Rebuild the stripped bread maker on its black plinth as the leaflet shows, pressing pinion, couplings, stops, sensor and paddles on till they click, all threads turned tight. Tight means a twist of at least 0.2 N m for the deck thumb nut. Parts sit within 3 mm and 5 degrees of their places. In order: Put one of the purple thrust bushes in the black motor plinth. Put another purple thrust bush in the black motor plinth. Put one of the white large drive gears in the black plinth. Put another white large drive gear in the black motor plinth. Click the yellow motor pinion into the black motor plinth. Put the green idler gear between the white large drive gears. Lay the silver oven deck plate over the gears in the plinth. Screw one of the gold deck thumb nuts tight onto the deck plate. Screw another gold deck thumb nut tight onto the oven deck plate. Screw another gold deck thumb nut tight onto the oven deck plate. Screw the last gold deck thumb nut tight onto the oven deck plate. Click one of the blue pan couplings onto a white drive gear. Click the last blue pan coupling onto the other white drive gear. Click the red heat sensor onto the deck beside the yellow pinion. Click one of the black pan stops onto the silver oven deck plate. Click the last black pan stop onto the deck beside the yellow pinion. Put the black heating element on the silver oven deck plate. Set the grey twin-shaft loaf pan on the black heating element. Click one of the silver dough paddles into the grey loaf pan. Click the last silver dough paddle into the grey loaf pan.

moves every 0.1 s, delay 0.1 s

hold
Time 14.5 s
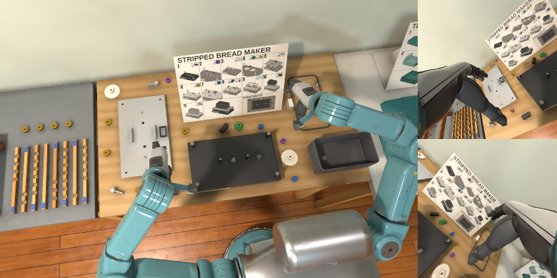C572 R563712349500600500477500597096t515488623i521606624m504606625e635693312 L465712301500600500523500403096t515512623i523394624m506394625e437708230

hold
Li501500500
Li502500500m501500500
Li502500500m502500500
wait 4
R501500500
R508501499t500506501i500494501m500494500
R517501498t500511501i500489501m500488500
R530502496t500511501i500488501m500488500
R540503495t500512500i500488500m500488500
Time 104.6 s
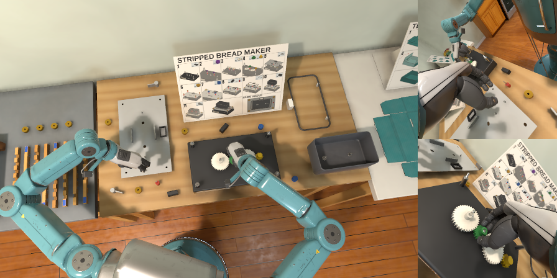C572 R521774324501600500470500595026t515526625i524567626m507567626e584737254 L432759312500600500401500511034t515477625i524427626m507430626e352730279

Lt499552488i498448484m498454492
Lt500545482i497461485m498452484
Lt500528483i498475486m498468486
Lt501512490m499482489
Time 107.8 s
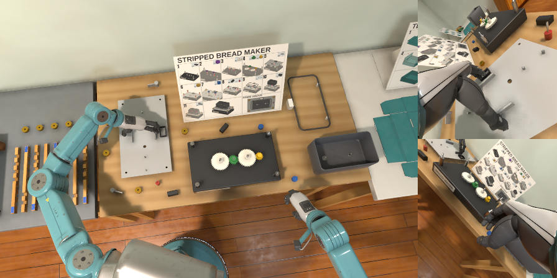C572 R568759277500600500470500595026t515526625i524567626m507567626e603721188 L428785353499600500401499486096t515519619i521388621m504387622e367740293

hold
hold
L500500500
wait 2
Lt500495503i500505503m500505503
hold
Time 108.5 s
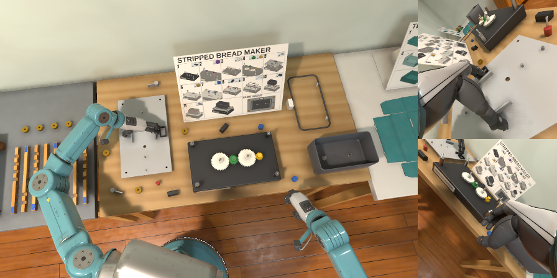C572 R568759277500600500470500595026t515526625i524567626m507567626e603721188 L428786353500600500401500486096t515518620i521388621m504388623e368741293

Lt500495503i500507503m500506503
Lt500494502i500502500m500506501
Lt500494502i500501500m500501500
Lt500495502
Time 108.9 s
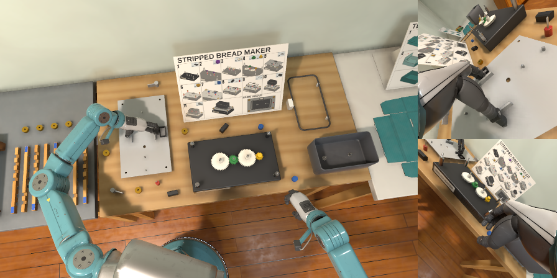C572 R568759277500600500470500595026t515526625i524567626m507567626e603721188 L428786353500600500401500486096t515511623i521392623m504393625e368741293

Li500499500
Lt500498501
Lt500495500
hold
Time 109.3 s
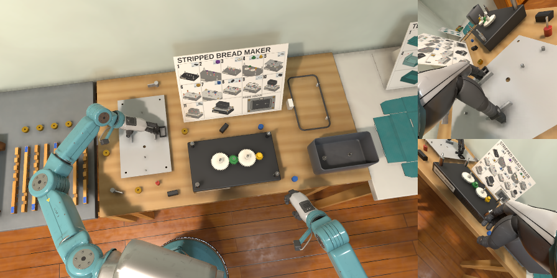C572 R568759277500600500470500595026t515526625i524567626m507567626e603721188 L428786353500600500401500486096t515508624i521390622m504392625e367741293

Lt500499500i500502501
Lt501481504i500514504m500508501
Lt501461503i499527505m500515501
Lt502445498i499536505m500521501
hold
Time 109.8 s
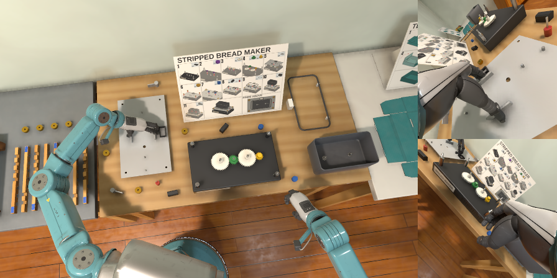C572 R568759277500600500470500595026t515526625i524567626m507567626e603721188 L428786353499600500401499486096t515505625i521393623m504393625e368741293

Lt503447496i499535504
Lm500520501
hold
hold
L500496500
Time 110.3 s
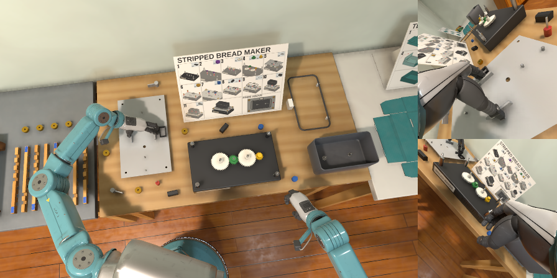C572 R568759277500600500470500595026t515526625i524567626m507567626e603721188 L428786353500600500401500486095t515503625i521393623m504393625e367741293

L500490500
L501480501
L501470501
L501461499
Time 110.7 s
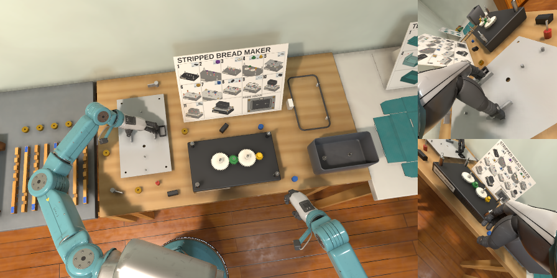C572 R568759277500600500470500595026t515526625i524567626m507567626e603721188 L428781353499600500401499486095t515503625i521393623m504393625e367739293

L502457498500498499500
L508457492500493499500e495482500
L515462485500488500500t501448496m500521501e492482497
L520476480500484500500
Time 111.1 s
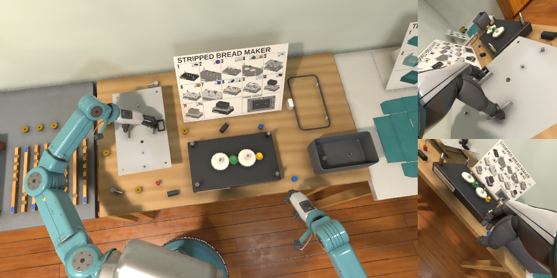C572 R568759277500600500470500595026t515526625i524567626m507567626e603721188 L430765351500600500402500480095t515503625i521393623m504393625e365732293

L523489478500482500500
L524497477500481499500
L524497477500481499500
L524498477500481499500
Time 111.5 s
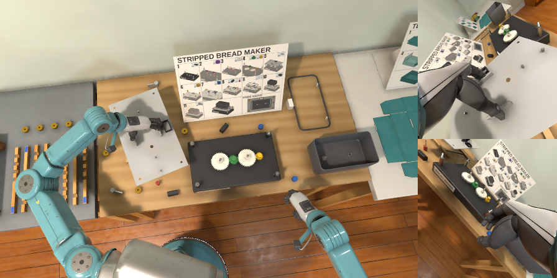C572 R568759277500600500470500595026t515526625i524567626m507567626e603721188 L440761342499600500411500455095t515503625i521393623m504393625e363730291

L524497477500482499500
L524498477500482499500
L524498477499481499500
L524498477499481499500
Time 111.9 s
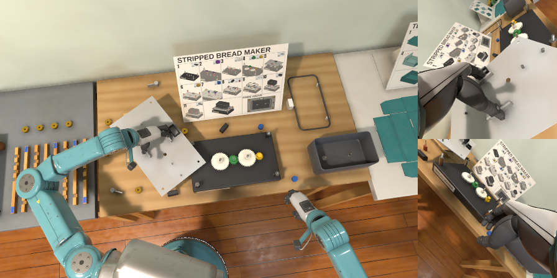C572 R568759277500600500470500595026t515526625i524567626m507567626e603721188 L450760332500600500426500433095t515503625i521393623m504394625e366730293

L524497477500481500500
L523502476500481500500t504463482i500529497m500523497
L523502477500481500500t506465474i500540483m501538492
L519501481499485500500t498508504i501510498m500500501e529496516
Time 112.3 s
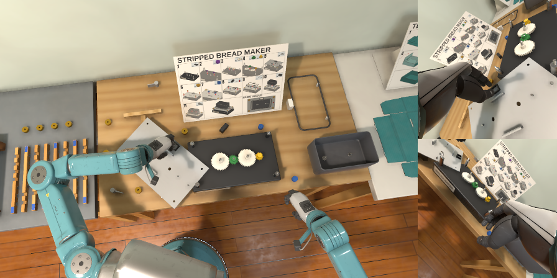C572 R568759277500600500470500595026t515526625i524567626m507567626e603721188 L460760322500600500447501415000t517444616i520436626m504423624e377730301

L510500490499492500500t498519510i501505500m500492502
Lt498517509m499491503
Lt499506503i500505500m500505500
Lt500499501i500505500m500505500
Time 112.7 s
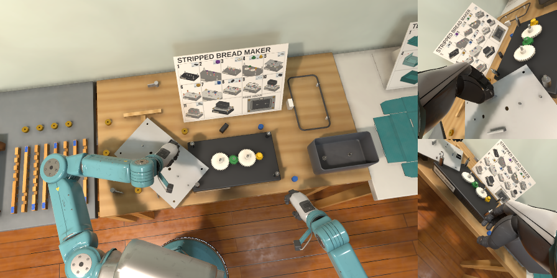C572 R568759277500600500470500595026t515526625i524567626m507567626e603721188 L463760318500600500457500410010t515459624i521442625m504426625e381729303

Li500505500m500505500
L500500500i500506500m500505500
Lm500505500
Lm500505500
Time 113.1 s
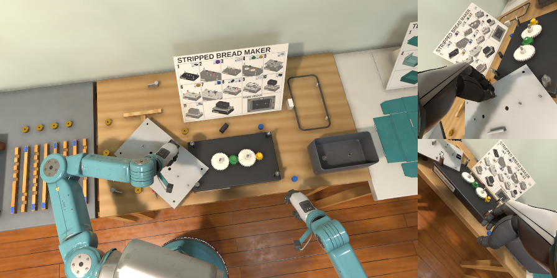C572 R568759277500600500470500595026t515526625i524567626m507567626e603721188 L463760318500600500457500410003t515458625i521447626m504433625e381729303

Lm500505500
Li500502499m500505500
Lm500505500
Lm500505500
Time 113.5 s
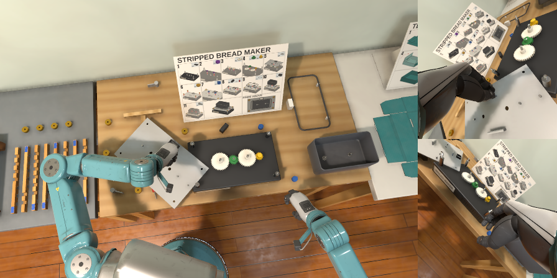C572 R568759277500600500470500595026t515526625i524567626m507567626e603721188 L463760318500600500457500410000t515459625i521449626m504439625e381729303

Lm500505500
Lm500505500
Lm500505500
Lt501495499i500500499
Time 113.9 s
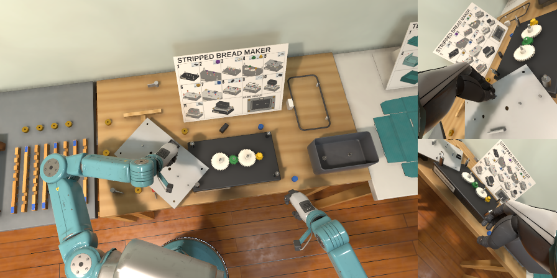C572 R568759277500600500470500595026t515526625i524567626m507567626e603721188 L463760318500600500457500410000t515460625i521451625m504445626e381729303

Lt501494498i500501499m500500499
hold
Lt501495498i500499500m500499500
Lt501494498i500500499
Lm500501500
hold
Lt501495498
hold
Li500499500
hold
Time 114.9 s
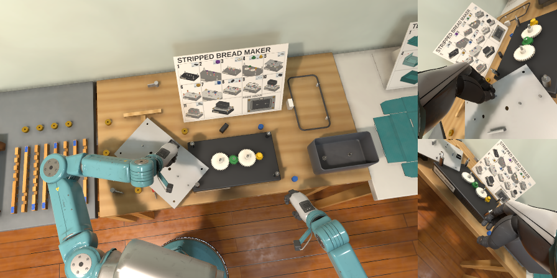C572 R568759277500600500470500595026t515526625i524567626m507567626e603721188 L463760318500600500457500410000t514460624i521451625m504447625e381729303

hold
L500496500
L500490500
L500481500
L500473500t500495498i501499500
L500467500
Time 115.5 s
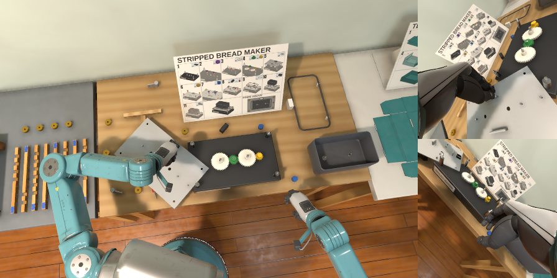C572 R568759277500600500470500595026t515526625i524567626m507567626e603721188 L463754319500600500457500410000t514460624i521451625m504447625e382725303

L500466500
L500472500
L501481500
L500490500
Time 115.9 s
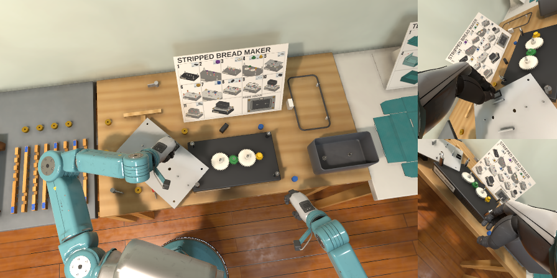C572 R568759277500600500470500595026t515526625i524567626m507567626e603721188 L463742318500600500457500410000t513459624i522451625m504447625e384719304

hold
L500499500
hold
hold
hold
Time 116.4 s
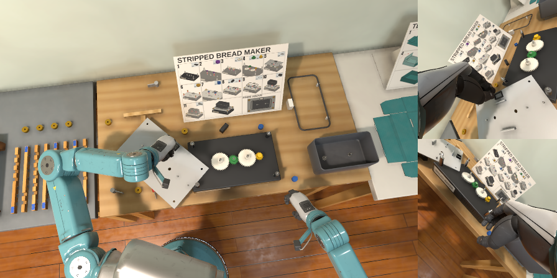C572 R568759277500600500470500595026t515526625i524567626m507567626e603721188 L463740318500600500457500410000t513459624i522451625m504447625e385719304

hold
R500497508500501500500 L492501503
R500494517500503500500 L483503508t501496499i500498500
R499490531500506500500 L471505514i500498500
R498486541500508500500 L461507518i500498500e461506479
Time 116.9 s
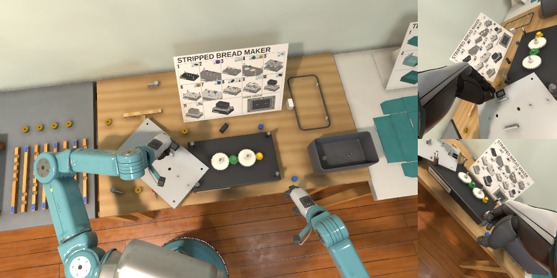C572 R568757284500600500474500597026t515526625i524567626m507567626e604723196 L457741322500600500456500410000t513460624i522451625m504447625e378721301

R498483548500509500500 L456508519501500500500
R499482551500509499500 L456507519
R499482552500510499500 L466505515
R499481552501510499500 L477504510
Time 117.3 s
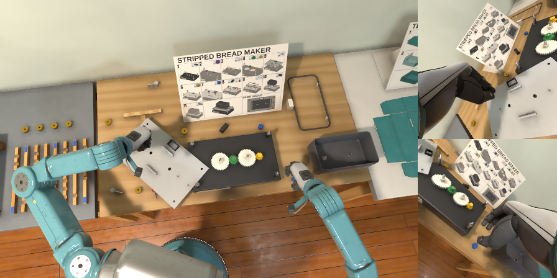C572 R567750305500600499488501599026t515526625i524567626m507567626e602726221 L440744329500600501456501410000t513460624i522451625m504447625e363723291

R499482552501510500500e484493549 L489502505
R499482552501509500500
R499482552501509499500 L500500500
R499482552501510499500 Li501498500
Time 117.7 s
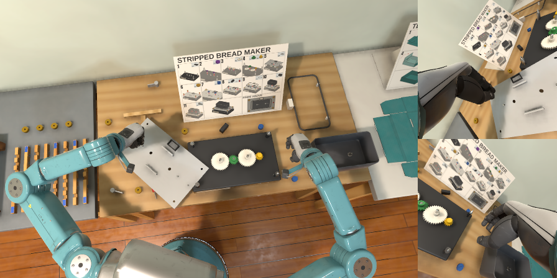C572 R567742327499600499501501600026t515526625i524567626m507567626e594723242 L437744331500600501456501410000t513460624i522451625m504447625e361724289

R499482550501510499500 Li501498500
R499484546501509499500
R500488535501506499500 Li500498500
R501492524501504499500 Li500498500
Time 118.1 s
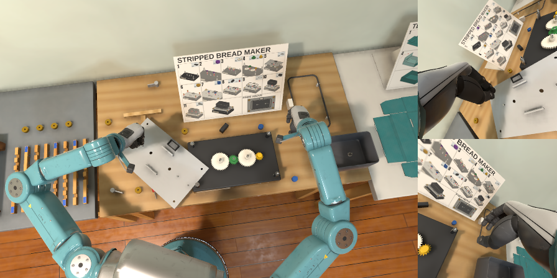C572 R566735345499600499513501599026t515526625i524567626m507567626e581717258 L437744331500600501457501410000t513459624i522451625m504447625e361724289

R501496512 Li500498500
hold
hold
R501500500
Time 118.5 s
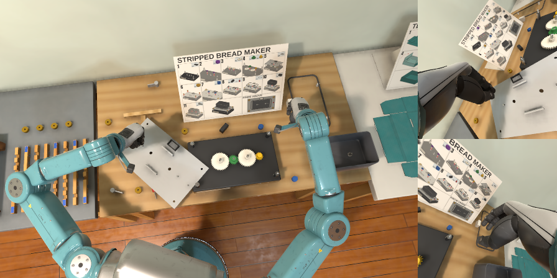C572 R567734348500600500515500599026t515526625i524567626m507567626e579716260 L437744330500600501456501410000t513459624i522451625m504447625e361724289

Lt500496498
hold
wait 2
R492500499500503500500
R483500497500506500500
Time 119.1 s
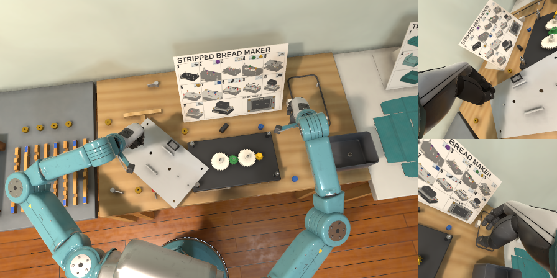C572 R566734348500600500517500599026t515526625i524567626m507567626e579716260 L437744330500600501456501410000t513459623i522451625m504447625e361724289

R469500495500511500500e494496505
R459500494500514500500e489494508
R452499493500517500500
R449500492500518500500
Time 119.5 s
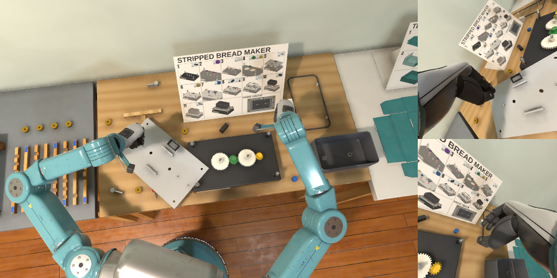C572 R550734346500600500535500594026t515526625i524567626m507567626e574714264 L437744330500600501457501410000t513459623i522451625m504447625e361724289

R448500492500518500500
R448500492500518500500
R450500492500518500500
R454500493499516500500e464487513
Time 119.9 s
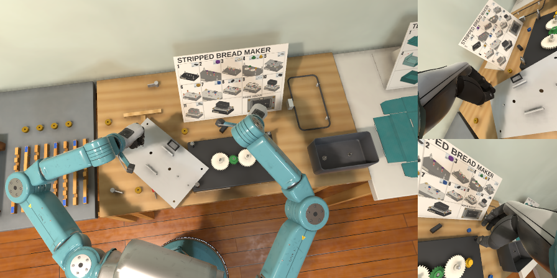C572 R528734343500600501558499581026t515526625i524567626m507567626e560712272 L437744330500600501457501410000t513459623i522451625m504447625e361724289

R465500495499512500500e472483507
R477499496500508500500e480485504
R489499498500504501500e491493501
Re497496500
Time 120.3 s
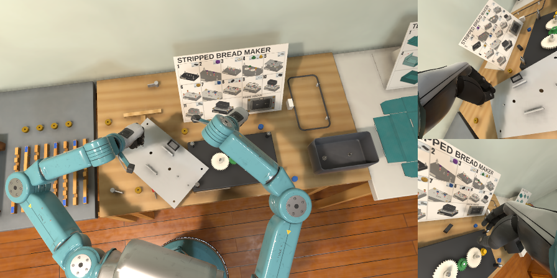C572 R517734341500600500569500573026t515526625i524567626m507567626e551706274 L437744330500600501456501410000t513459623i522451625m504447625e361724290

R500501500500500500500
Li500498500
hold
Lt501496499
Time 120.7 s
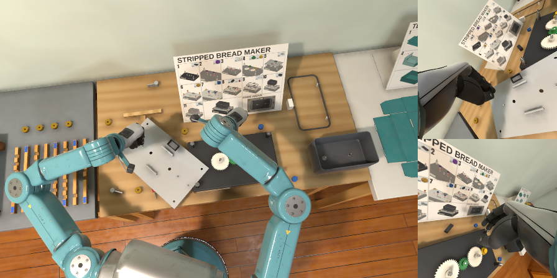C572 R517734341500600500569500573026t515526625i524567626m507567626e551706274 L437744331500600501456501410000t513459623i522451625m504447625e361724289

Li501498500
Li501498500
hold
Li500498500
Li500498500
Li500498500
Li500498500
Re500494499 Li500498500
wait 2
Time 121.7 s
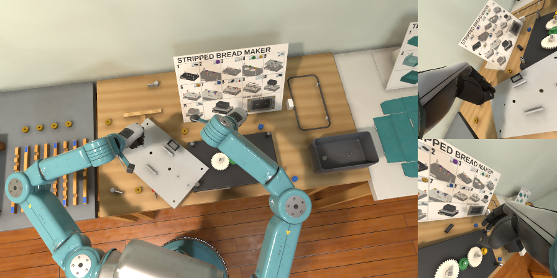C572 R517734341500600500569500573026t515526625i524567626m507567626e552705274 L437744330500600501457501410000t513459623i522451625m504447625e361724290

R500499500 Li501498500
Li501498500
hold
Li500498500
Li500498500
Li500498500
Li500498500
Li500498500
R500500499 L500501500t501498499i501497500m500499500
R504500494 L502505498500501500500t500513503i502483504m499485503
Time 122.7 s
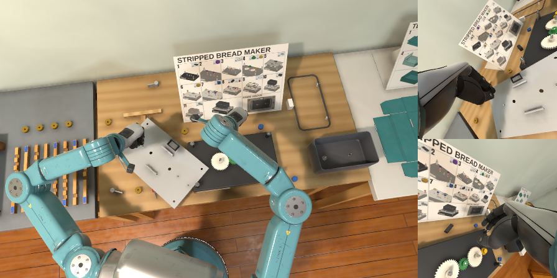C572 R517734341500600500569500573026t515526625i524567626m507567626e552705274 L437744331500600501456501410000t513459623i522451625m504447625e361724290

R510499488e516492492 L504511497500503499500t500542502i504456503m499459503
R519498478e527482484 L505514496500504498500t501555497i503444497m500449498
R526497469e537478476 L504515495501504498500t501548493i500454493
R530497463e541479469 L505516495501505498500t501528492i497473492m501478494
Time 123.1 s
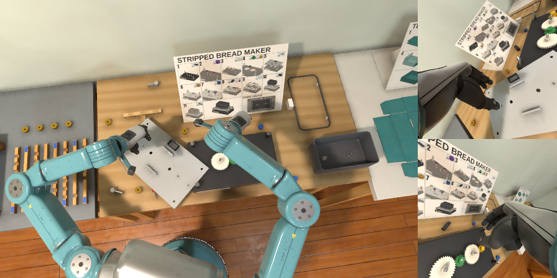C572 R523734334500600501569499573026t515526625i524567626m507567626e562699267 L438749329502600501453502412084t514503625i525405628m503403627e359726288

R532497460e539484468 L506517495500505498500m500489496
R533497459e537490467 L505517496500505497500t501502498i498495497
R533497459e535488462 L505516496501504497500
R533496459e533491460 L505516495501504498500t502499500
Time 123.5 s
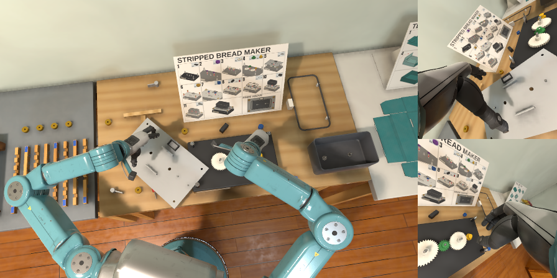C572 R536733318500600501569499573026t515526625i524567626m507567626e578693252 L441756327506600501447504415096t515520619i522388621m504387622e357729286

R533496459498500500500 L505516495500505498500t501499500i499500499
R533497459 L505516496500505498500
R532497460499500500500 L505516496501504498500t499500500
R533496459 L505516495501504498500
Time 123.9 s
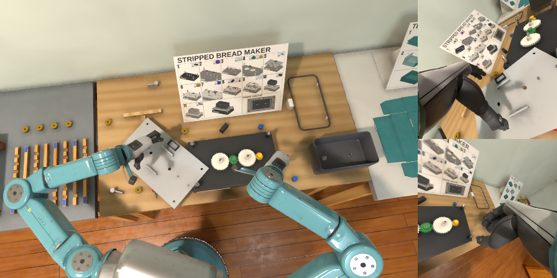C572 R550731300500600500569500573026t515526625i524567626m507567626e591695235 L443763325508600502441506419096t516519619i521388620m504387622e356732284

R533496460 L505516495500505498500
R531497462 L505515496500505498500
R528497465 L504513496500504498500
R521498473 L502508497
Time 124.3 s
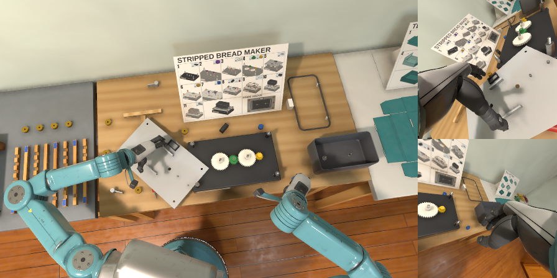C572 R563730283500600500568500573026t515526625i524567626m507567626e600702217 L445769323512599501436509423096t515519619i521388620m504387622e355734282

R514499482
R507499492
hold
hold
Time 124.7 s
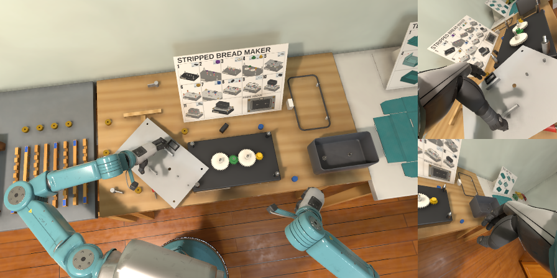C572 R568729277500600500568500573026t515526625i524567626m507567626e602705212 L446770323512599501435509424096t515519619i521388620m504387622e355734282

hold
hold
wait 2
L501508501
L502516501501500499500
